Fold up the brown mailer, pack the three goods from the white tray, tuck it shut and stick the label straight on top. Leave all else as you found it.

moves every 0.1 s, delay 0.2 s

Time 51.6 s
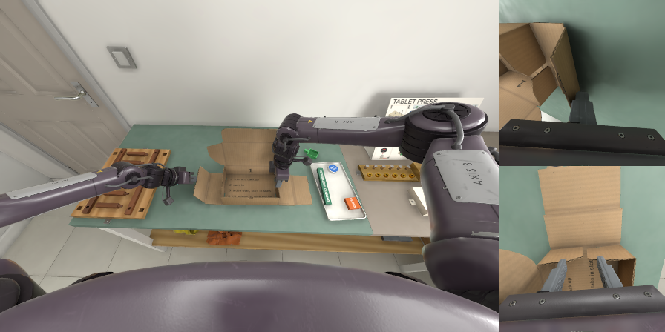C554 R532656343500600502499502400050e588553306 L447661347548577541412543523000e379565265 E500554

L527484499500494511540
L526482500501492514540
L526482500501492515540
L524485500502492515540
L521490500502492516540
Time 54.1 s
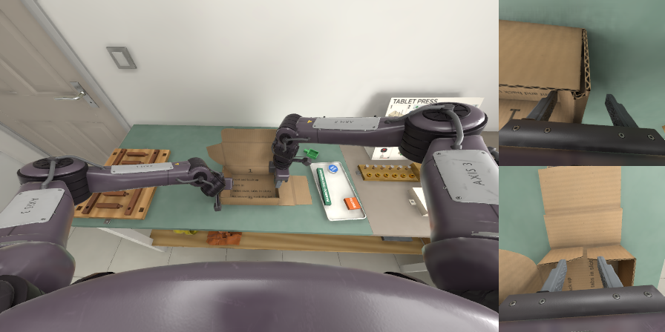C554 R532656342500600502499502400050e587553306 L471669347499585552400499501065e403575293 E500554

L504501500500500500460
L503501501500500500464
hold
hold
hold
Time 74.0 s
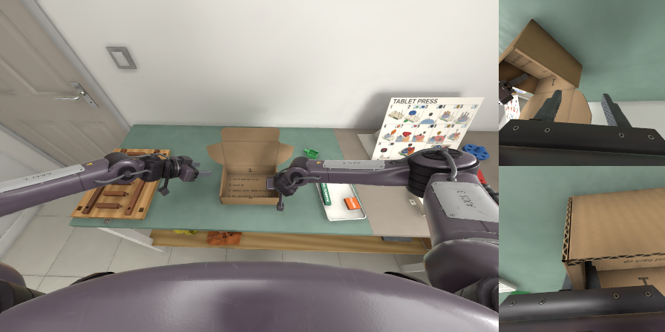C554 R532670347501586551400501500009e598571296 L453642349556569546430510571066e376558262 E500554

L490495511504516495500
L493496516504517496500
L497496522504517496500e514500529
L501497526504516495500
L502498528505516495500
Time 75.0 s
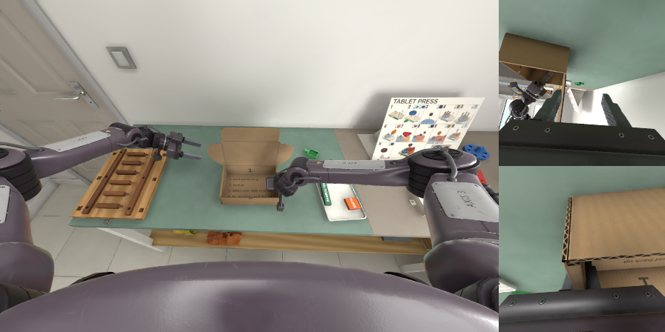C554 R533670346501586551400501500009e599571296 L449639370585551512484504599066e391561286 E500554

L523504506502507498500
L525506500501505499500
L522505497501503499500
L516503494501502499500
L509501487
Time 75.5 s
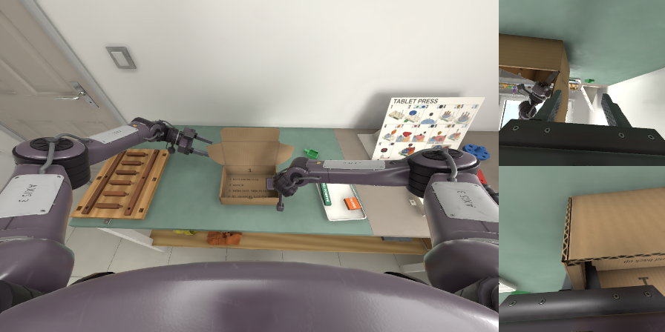C554 R532670346501586551400500500009e598571296 L461641374588547500500500600066e407567298 E500554

L504499481
L505497478
L510496478
L516497481
L520496484
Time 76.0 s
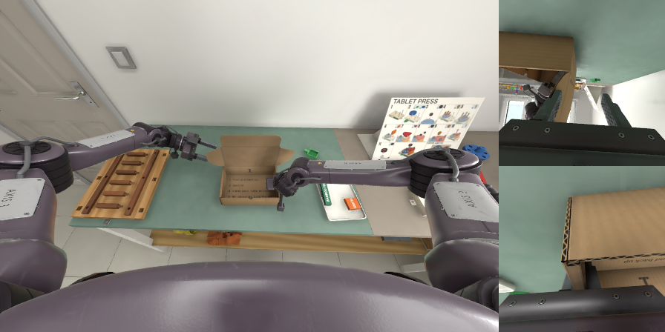C554 R532670346499586551400499499009e600571295 L465640365588547500500499600065e398564292 E500554

L519492490
L516487495
L516480498
L516476500500500499460
L518483499501500500460e501493502
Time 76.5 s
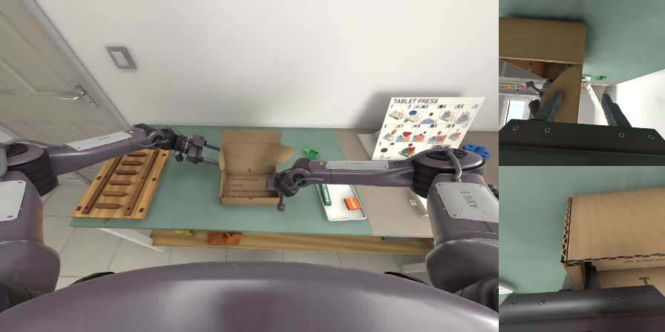C554 R532670346498586551400499499009e599571295 L474635360588547500501499600066e395561290 E500554

L520492499502500500460e504496504
L521499498503499500500
L520503498503499500460
L512503498502500500460
L504501499501500500468
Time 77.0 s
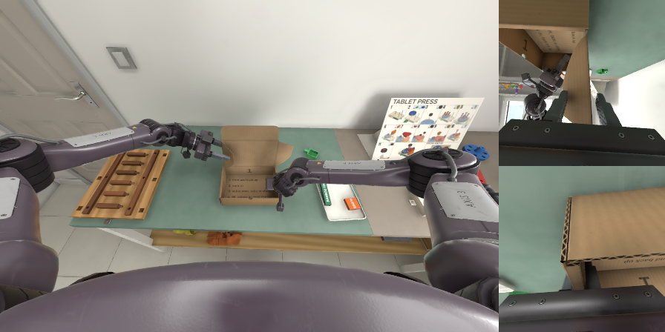C554 R532670347500586551400500500009e599571296 L484631359588547502501495600032e396560291 E500554

L501500500
R501506499501501500523
R502503499 L500501501
R502501499 L499502501
R502500499 L499502500
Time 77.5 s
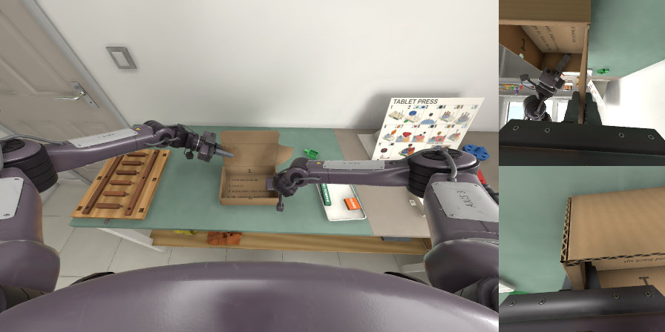C554 R532670346500586551400500500016e599571295 L485632359588547501502495600008e396561291 E500554

hold
hold
hold
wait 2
R501487499
R501472499
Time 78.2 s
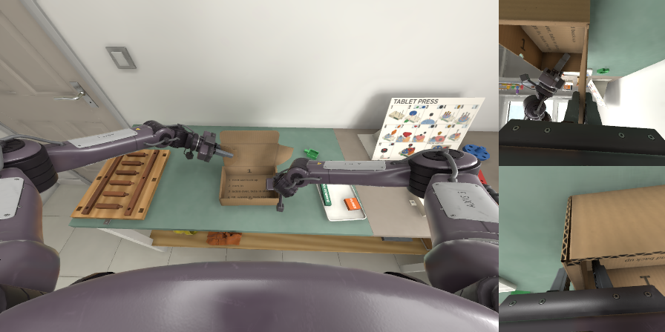C554 R532670346500586551400500501032e599571295 L485632358588547501502495600008e396561291 E500554

R500461500500499500500e506484501
R500458499499499500532e504483502
R503464499e505485500
R507474499498500500500
R515485499497499500500
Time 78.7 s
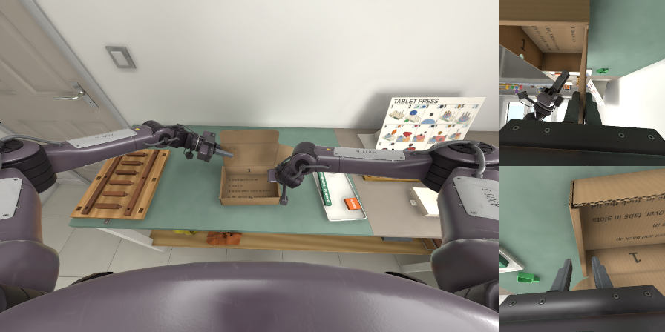C554 R533650346500586551400500500032e603563294 L485631359588547502501495600008e396561290 E500554

R524493498496498499500
R535497497495498499500
R544500497493497500500
R549501498493496500500e527489472
R551501500493496499500e522489475
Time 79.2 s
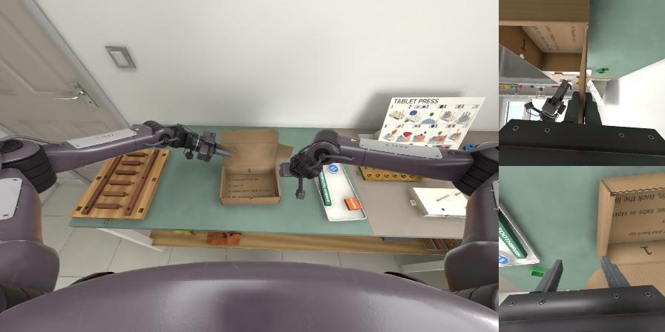C554 R546646345499590544400501497064e611560288 L485631358588547502501495600008e396561290 E500554

R549502505493497499500e515493481
R548504511493497499500
R546504517494497499500
R544503520494498499500
R544503521494498499500
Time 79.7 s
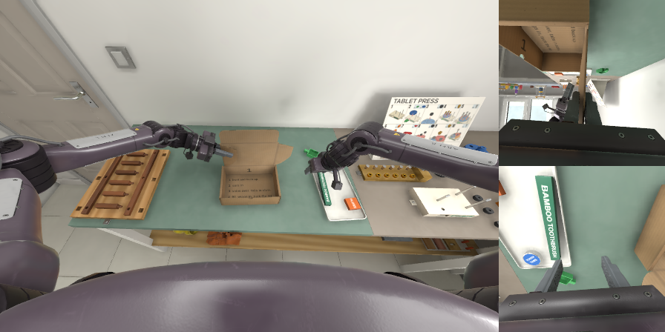C554 R576648350497595530401501489064e622555275 L484631359588547502501495600008e395561290 E500554

R543503522495498500500
R540503520496498500500e490498516
R536504517496498499500
R527509513497498499500
R518516509497499499500
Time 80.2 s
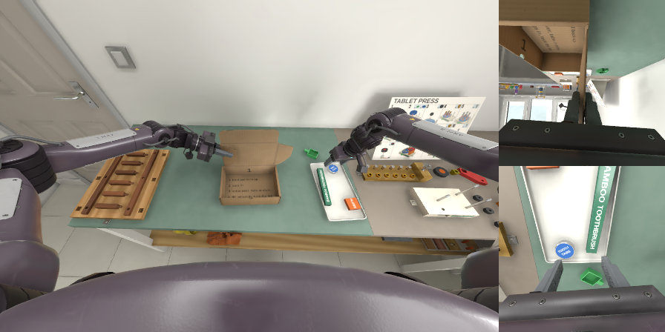C554 R597650361496598521401500485064e619555278 L484631358588547502501495600008e395561290 E500554

R511521505498499499500
R505522502
R502514500
hold
hold
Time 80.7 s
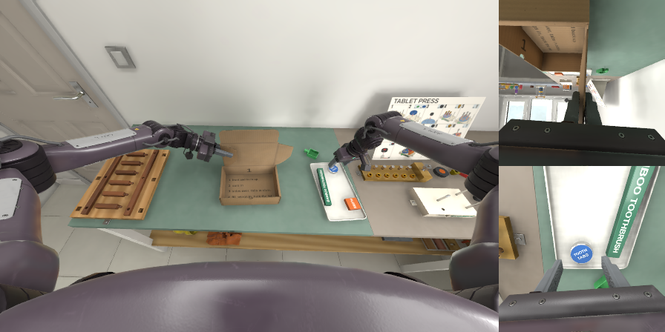C554 R605660365497599517401500483064e613559285 L484631358588547502501495600008e395561290 E500554

hold
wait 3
R499499498
hold
hold
hold
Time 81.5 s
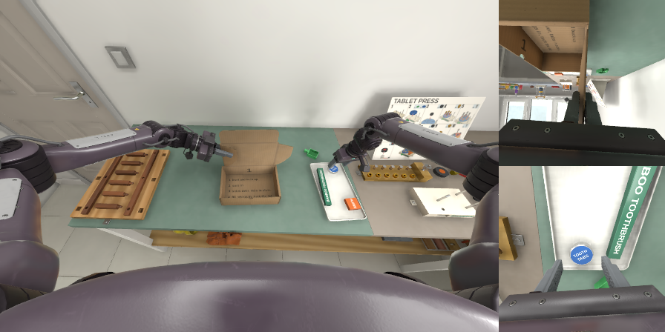C554 R605660365497598517401500483064e613559285 L484631358588547502501495600008e395561290 E500554

R500504500500504500500
R500510501500508500500
R499515503500509500500
R499517504500508500500
R500518503500505500500
R499517501
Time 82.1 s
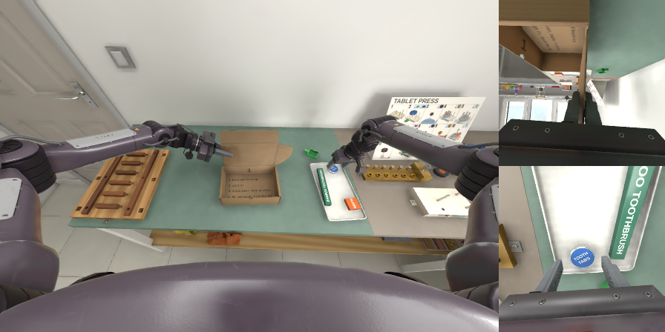C554 R605665366499599517400500492064e611562287 L484631358588547502501495600008e395561290 E500554

R499509500
hold
R500499499
R500499499500500500497
hold
R499500499
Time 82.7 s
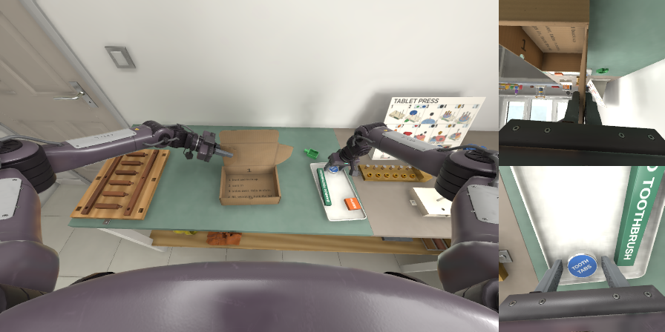C554 R605671367499599517400500497064e608566289 L484631358588547502501495600008e395561290 E500554

hold
hold
R499499499500500500497
hold
R500499499500500500497
hold
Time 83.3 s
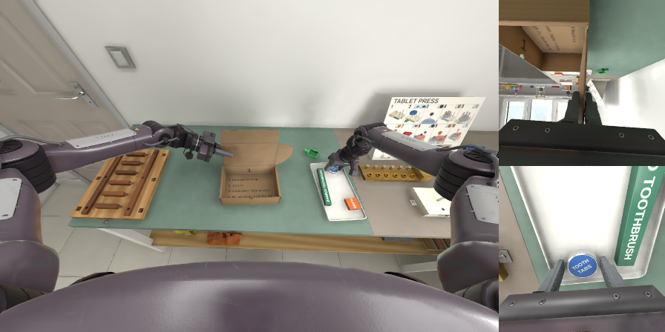C554 R605671367499599517400500497058e607566289 L484631358588547502501495600008e395561290 E500554

R499499499500500500497
hold
R499499499500500500497
hold
R500499498500500500497
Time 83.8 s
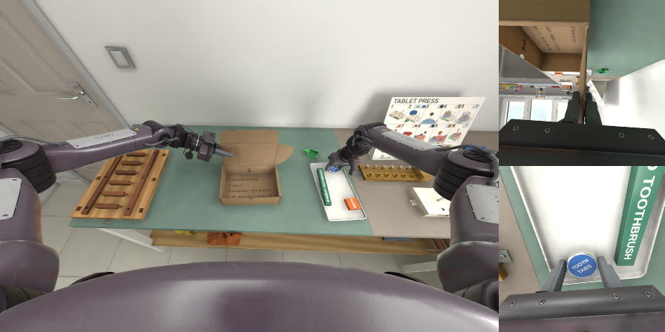C554 R605671367499599517400500497049e607566290 L484631358588547502501495600008e395561290 E500554

hold
R500499499500500500497
R499499499
hold
hold
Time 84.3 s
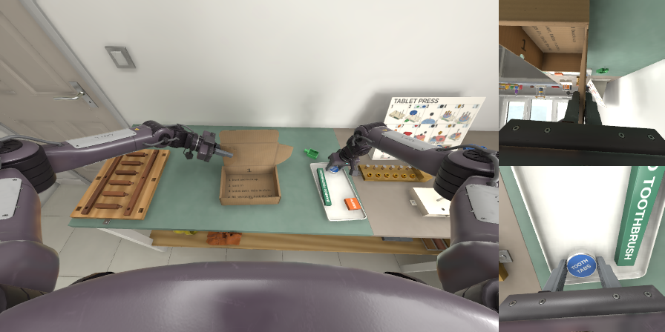C554 R605671367499599517400500497047e607566289 L484631358588547502501495600008e395561290 E500554

hold
R500485499
R498471499
R493462499e507480498
R486461498
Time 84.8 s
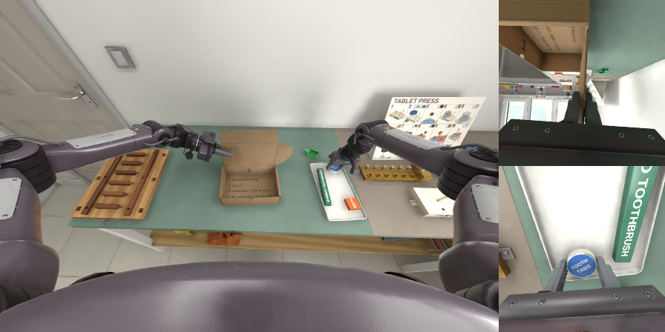C554 R605665367499599517400500497047e610563288 L484631358588547501501495600008e395561290 E500554

R482467495
R478477492500500500500
R472485487
R466490481
R460494476
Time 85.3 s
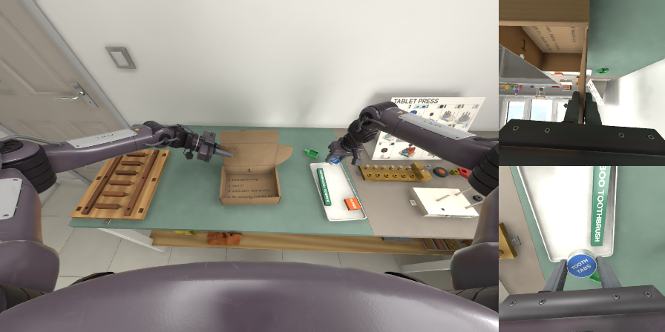C554 R596651365499599517400500497047e613556286 L484631358588547502501495600008e395561290 E500554

R457495473e501498499
R456495473e498497503
R455495474
R454496479
R453497486
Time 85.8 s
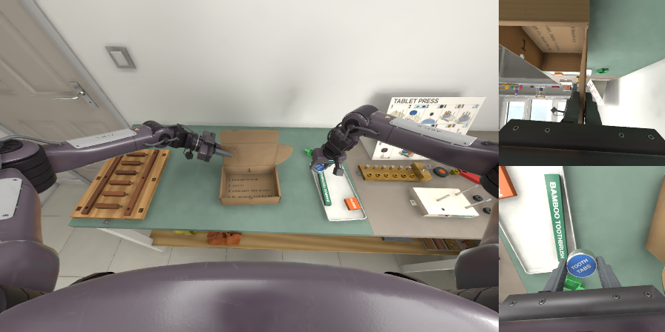C554 R573647351500599517400500497047e616555283 L484631359588547502501495600008e395561290 E500554

R451499492
R449499498e470504527
R448498500e465503528
R448498500e463504526
R448499499e461503524
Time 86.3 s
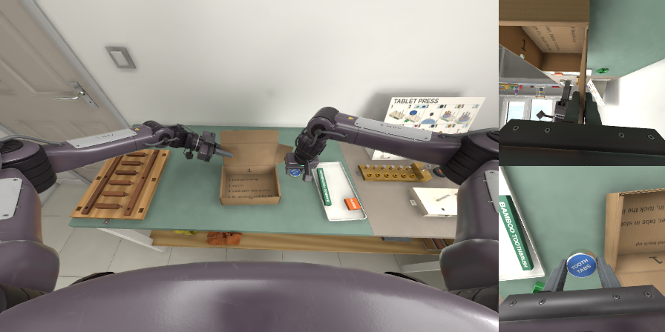C554 R543647346500599517400500497047e602557296 L485631358588547502501495600008e396561290 E500554

R449499499
R449498500
R449498500
R453499499
R459500499
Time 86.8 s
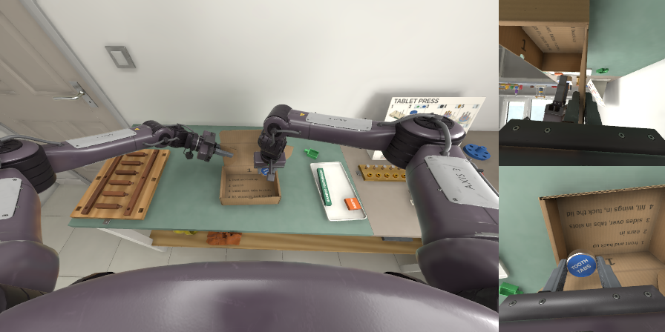C554 R516646347499599517400500497047e584559305 L485631358588547502501495600008e396560290 E500554

R470504501e469501505
R481510502
R491520503
R497530504
R500537505
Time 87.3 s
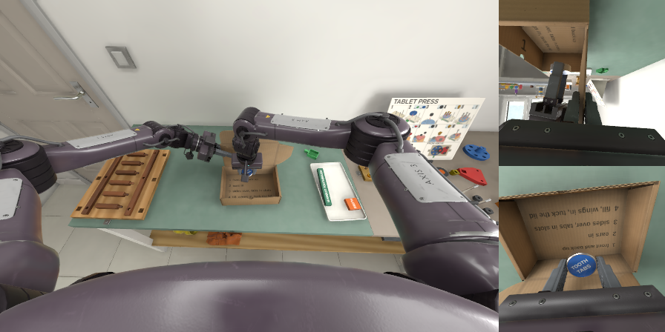C554 R499652348500599517400500497047e564562309 L485631358588547502501495600008e396561290 E500554

R501539506
R501533503
R501524500501500500515
R501513499
R501504499
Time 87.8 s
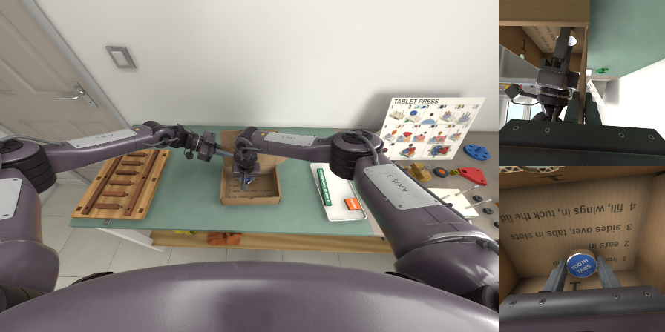C554 R498669350500599517400500497047e560571307 L485631358588547502501495600008e396561290 E500554

hold
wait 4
R502499499
hold
R502499499
hold
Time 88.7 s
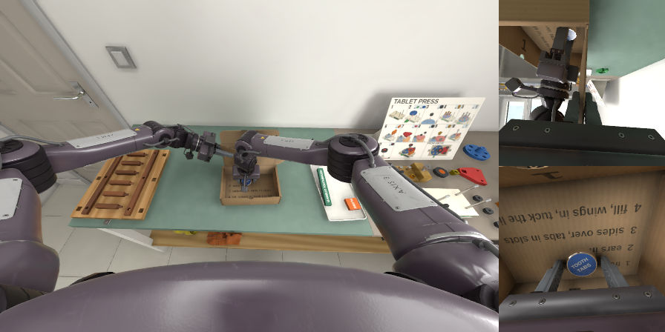C554 R498672350500598517400500497062e559573307 L485631358588547502501495600008e396561290 E500554

hold
R501485497500499500500e502490503
R501470494e508482505
R501459492500498500500
R501455490499497500500
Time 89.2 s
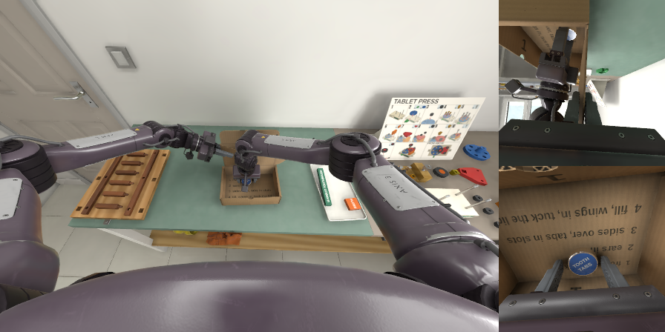C554 R499667349500598518400500496062e562568308 L485631358588547502501495600008e396561290 E500554

R504461492499496500500
R508472493500496500503
R515483494500493500500
R523491495500490500500
R533496494500487500500e534493493
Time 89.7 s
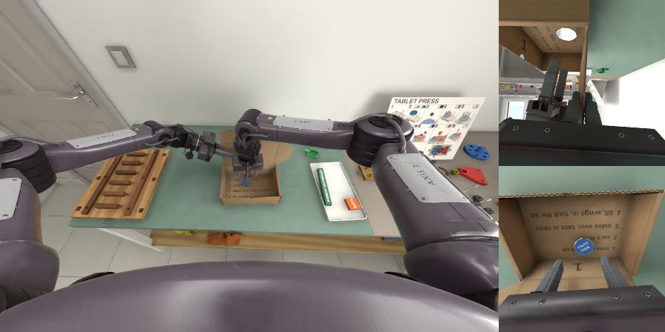C554 R501647345498598517401500489062e571560309 L485631358588547502501494600008e396561290 E500554

R540499493499484500500e541492489
R544500493499482500500e541493486
R545501493500482500500e542496482
R544501492500482500500e539496480
R544501492500482500500e536495478
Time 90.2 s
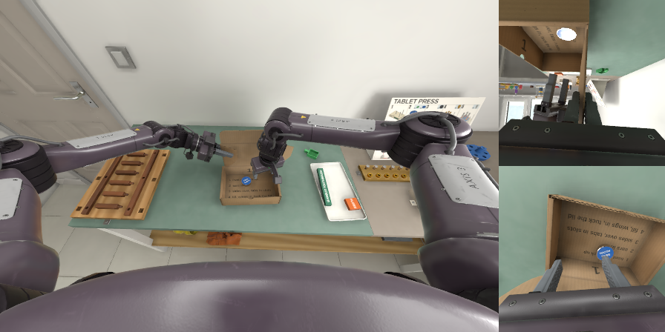C554 R521646342493599516408500461065e593556302 L485631358588547502501495600008e395561290 E500554

R544500493500482500500e533494477
R544500492500482500500e531495475
R545501491500482500500e529496473
R546501491500482500500e526495473
R548502488500482500500e524495472
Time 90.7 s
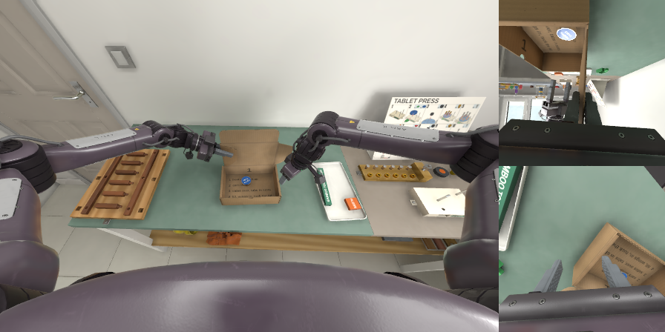C554 R546647339488598512427500432065e612553287 L485632358588547502501495600008e396561290 E500554

R549501488500482500500
R550502487500482500500
R550503486500482500500
R550503486500481500500
R550502486500481499500
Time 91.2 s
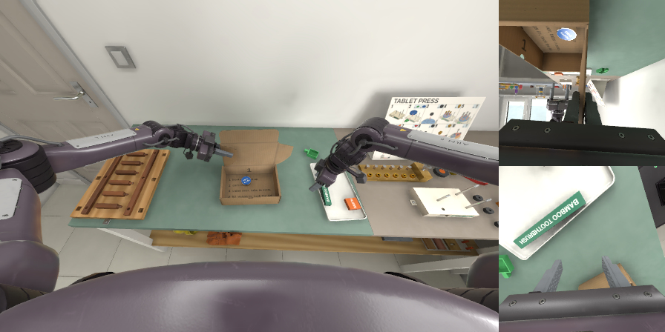C554 R573648332484598508455500411065e625551269 L484631359588547502501495600008e395561290 E500554

R551502486500482499500
R550502486500483500500
R547503487500483500500
R541504489500484500500e502497495
R532509490500487499500
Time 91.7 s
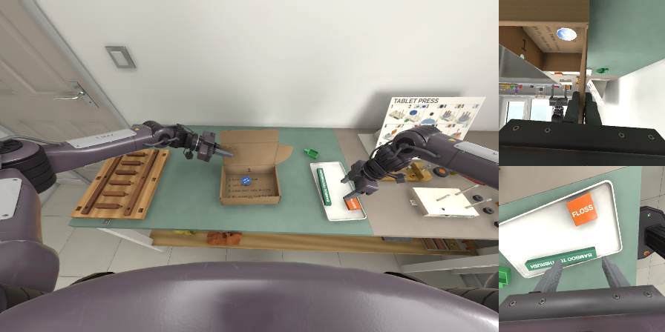C554 R601649325482598502488499401065e630551257 L484631359588547502501495600008e395561290 E500554

R522514494501490499500
R512521495500492500500
R505522498500494500500
R501514499500497499500
hold
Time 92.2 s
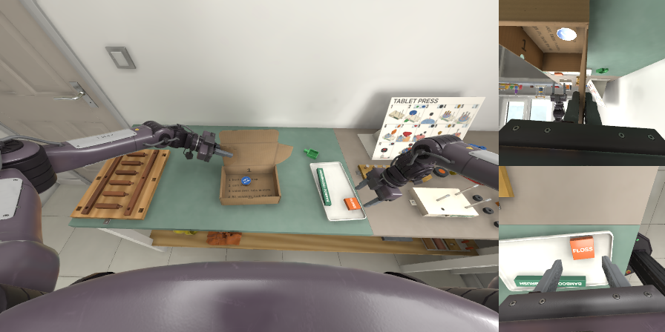C554 R615658322482598498509500400065e629552259 L484631359588547502501495600008e395561290 E500554

R499499499
hold
R499499499
hold
R498499499
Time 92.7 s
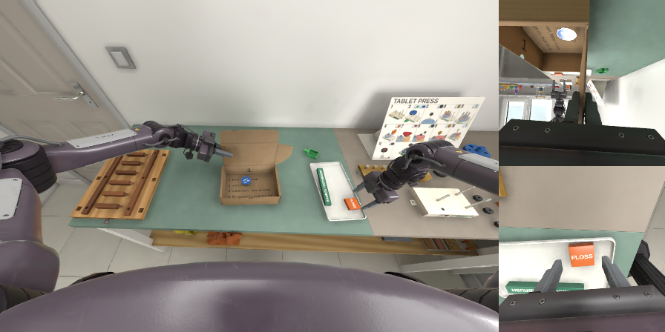C554 R615660321483598498511500401065e629553259 L484631359588547502501495600008e395561290 E500554

R497499499
hold
hold
hold
R496511499
R493522499
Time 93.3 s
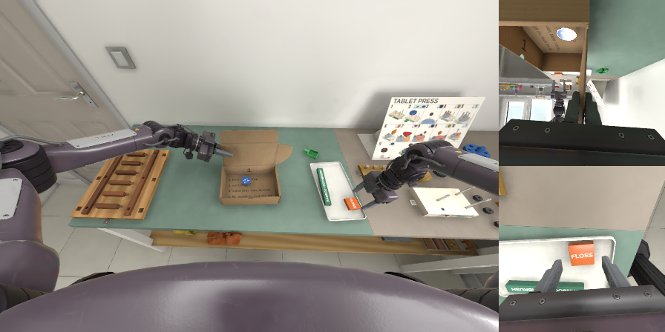C554 R615660321483598498511500401065e629553259 L484631359588547502501495600008e395561290 E500554

R494525499
R495521499
R497512499
hold
hold
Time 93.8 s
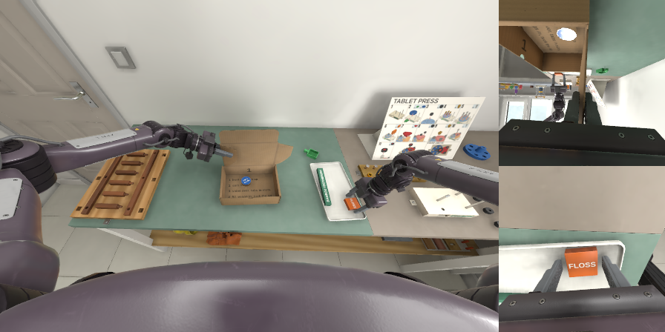C554 R612671321483598497511499401065e627556263 L484631359588547502501495600008e395561290 E500554

R500499499500500500497
hold
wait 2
R499499499500500500497
hold
R499499500501500500497
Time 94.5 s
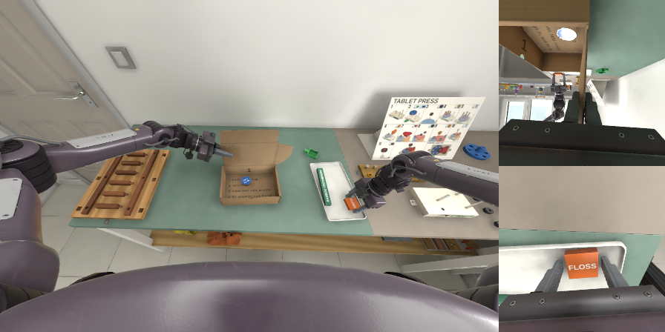C554 R612671321483598497511499401062e627556264 L484631359588547502501495600008e395561290 E500554

hold
R499500499500500500497
hold
R500499499500500500497
hold
